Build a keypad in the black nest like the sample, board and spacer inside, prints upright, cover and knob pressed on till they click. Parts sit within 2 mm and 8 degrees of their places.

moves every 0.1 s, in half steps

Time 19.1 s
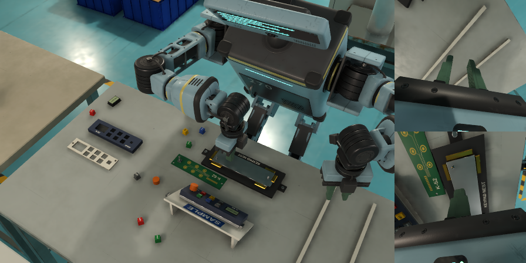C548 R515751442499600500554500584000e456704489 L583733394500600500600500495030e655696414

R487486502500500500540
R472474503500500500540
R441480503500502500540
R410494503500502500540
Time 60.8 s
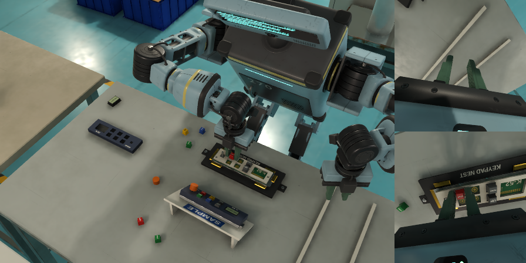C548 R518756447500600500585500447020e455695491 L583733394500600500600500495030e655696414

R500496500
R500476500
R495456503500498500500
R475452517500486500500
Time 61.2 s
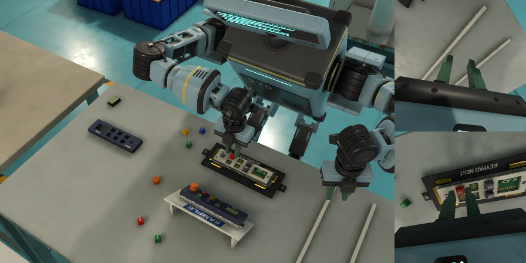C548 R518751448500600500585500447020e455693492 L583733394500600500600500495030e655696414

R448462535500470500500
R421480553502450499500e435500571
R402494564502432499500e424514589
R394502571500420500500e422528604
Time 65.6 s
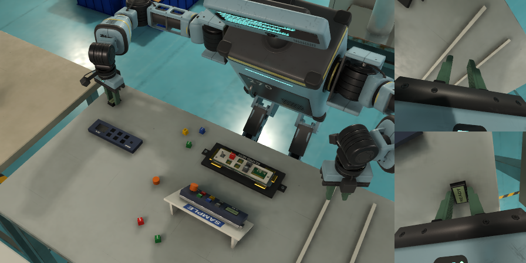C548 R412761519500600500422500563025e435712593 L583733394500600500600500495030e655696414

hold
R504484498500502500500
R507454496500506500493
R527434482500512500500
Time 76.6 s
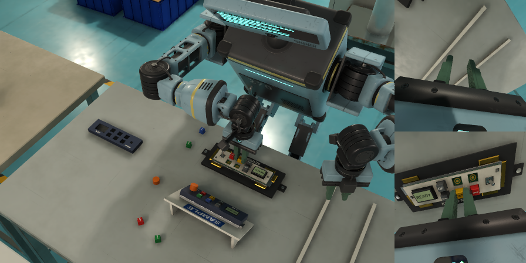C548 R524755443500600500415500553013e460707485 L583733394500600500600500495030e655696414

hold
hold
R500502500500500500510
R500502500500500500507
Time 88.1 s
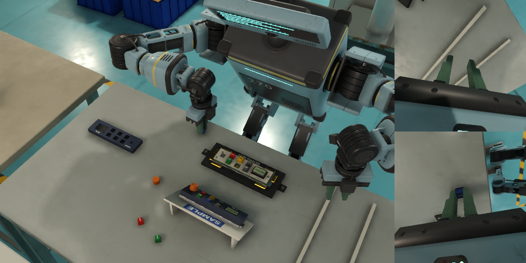C548 R494760480500600500559500581013e431708523 L583733394500600500600500495030e655696414

R501470497500510500495e502476499
R504442491500524500500e507458492
R519418470503550501500e521444467
R536412446501574502500e539436440
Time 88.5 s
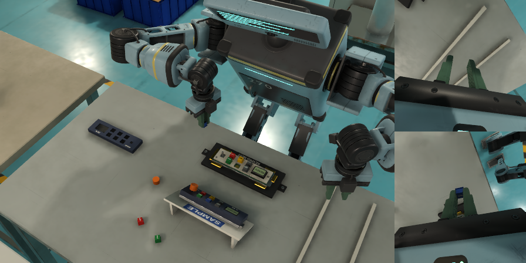C548 R496749477500600500574500567013e433700520 L583733394500600500600500495030e655696414

R554440420500592500500e553444422
R567472402500600500500e566460409
R571492395500600500500e577468408
R572504393498600501500e581476415
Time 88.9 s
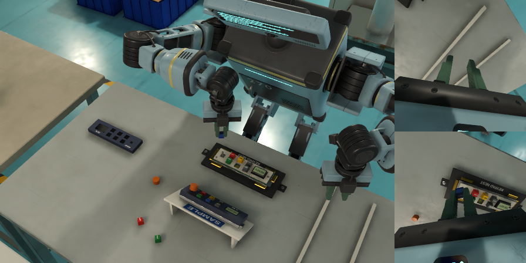C548 R511740454500600502600500492013e447690501 L583733394500600500600500495030e655696414

R567522397496590500500e579490425
R558542411497576499500
R536554446497548499500
R513554480497522499500
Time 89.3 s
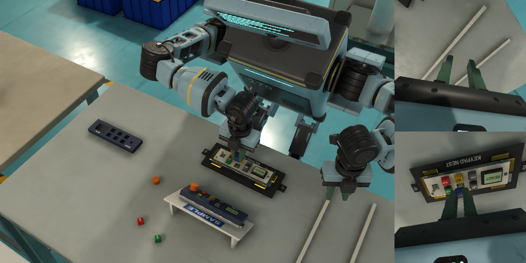C548 R522749439500600500585500448013e461690488 L583733394500600500600500495030e655696414

R500534496
R498514501
R500502500
hold
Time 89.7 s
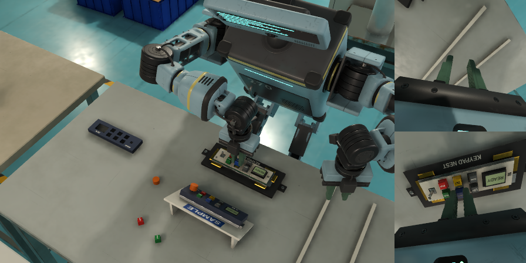C548 R521752439501600500584499446013e461693487 L583733394500600500600500495030e655696414

hold
R501506502
R501512502501500502500
R500512500
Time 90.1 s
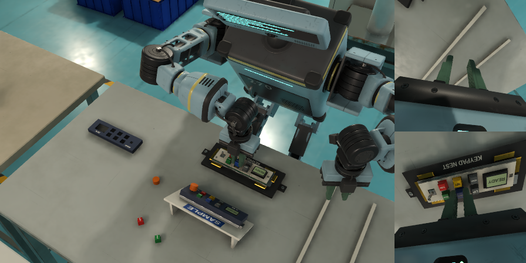C548 R522753439500600500585500447013e461693487 L583733394500600500600500495030e655696414

R499508498
R497506499
R497506499
R499510498
R500512500
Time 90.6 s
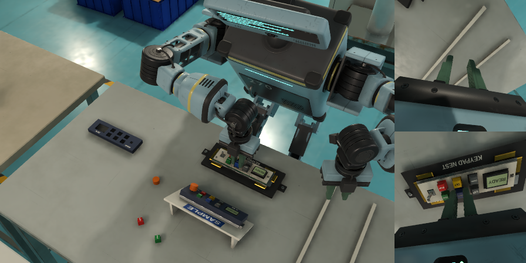C548 R521754439500600500584500447013e461694487 L583733394500600500600500495030e655696414

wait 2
R499498498
R497486499
R498484501
hold
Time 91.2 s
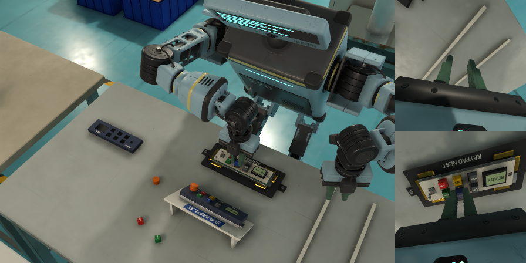C548 R521752439500600500584500447013e461693487 L583733394500600500600500495030e655696414

R500498500
hold
hold
R500506500
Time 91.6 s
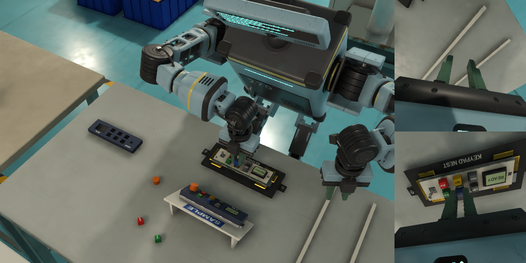C548 R521752439500600500584500447013e461693487 L583733394500600500600500495030e655696414

R503510501499500498500
R502512499e496502502
R499508498e502498499
R497506499
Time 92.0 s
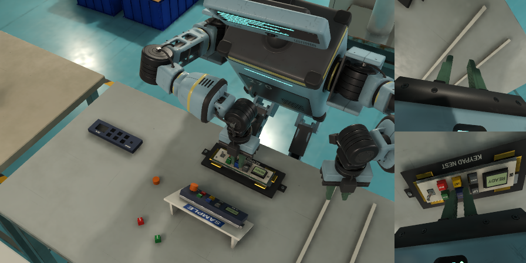C548 R521754439501600500584499446013e461693487 L583733394500600500600500495030e655696414

R498506501
R500506500
R502506499
R502504499
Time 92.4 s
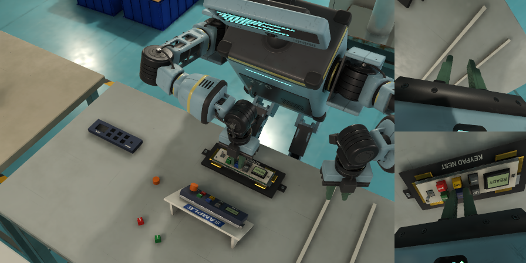C548 R521755438501600500585499447013e461694487 L583733394500600500600500495030e655696414

hold
hold
R500500500500498500510
R500500500500498500507
R500500500500500500500
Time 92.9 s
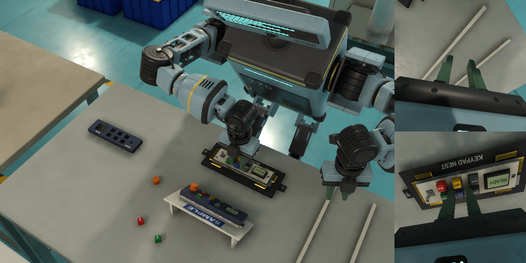C548 R521755438501600500585499447020e461694487 L583733394500600500600500495030e655696414

hold
R498488501
R496468502500502500500
R473460509500510500500
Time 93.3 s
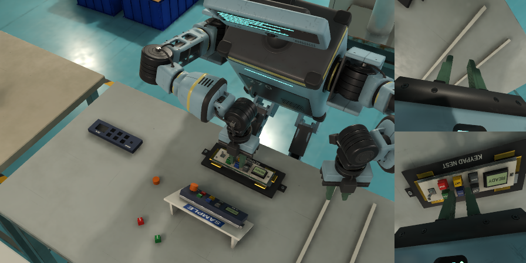C548 R521752439501600500584500447020e461693487 L583733394500600500600500495030e655696414

R436466523500522500500
R402478536500534500500e431482568
R388490540500542500500
R387494543500548500500
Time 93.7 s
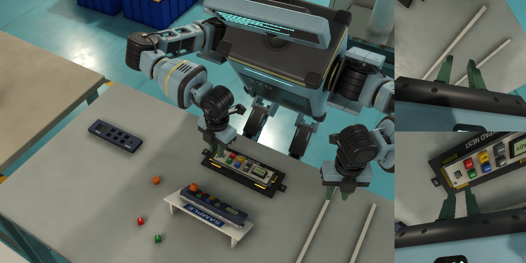C548 R502746445501600499570499428020e448689500 L583733394500600500600500495030e655696414

R387496543503552501500
R386494541503554501500e447498587
R385494542501556502500e454498588
R387494543501558502500e461502587
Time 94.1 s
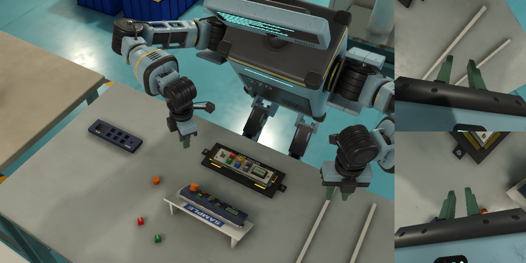C548 R477745455500600500535500406020e435690520 L583733394500600500600500495030e655696414

R387494543500558500500
R386494541500558500500
R386494541501558502500
R386496541501554502500e486510565
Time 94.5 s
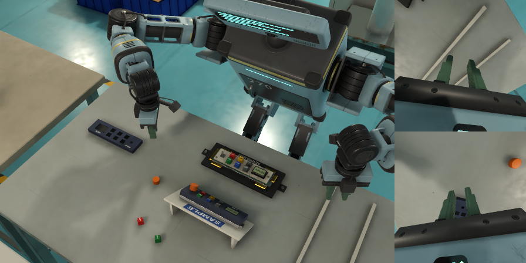C548 R452744464501600500491500400020e429693538 L583733394500600500600500495030e655696414

R385494542501550502500e489508564
R388494540501546502500e493508553
R388498540501542502500e494514546
R408510535501532502500e496514531
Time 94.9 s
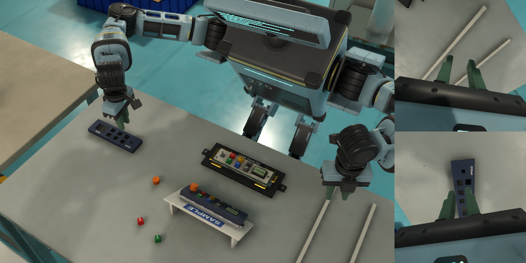C548 R427743473500600500456500410020e427695550 L583733394500600500600500495030e655696414

R440526523500520500500
R473526509500510500500
R490514503
hold
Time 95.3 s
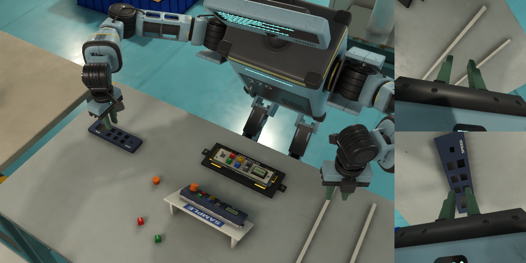C548 R419748477501600500447500415020e427698553 L583733394500600500600500495030e655696414

hold
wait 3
R502500499
hold
hold
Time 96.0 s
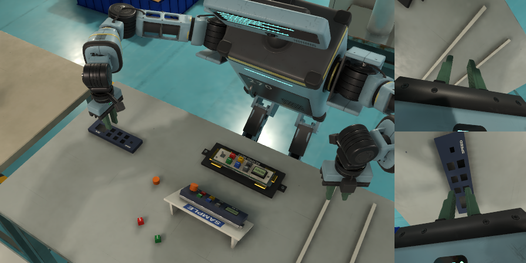C548 R419748476500600500447500415020e427698553 L583733394500600500600500495030e655696414

hold
R500500500500500500540
R500500500500500500540
R500500500500500500540
R500500500500500500538
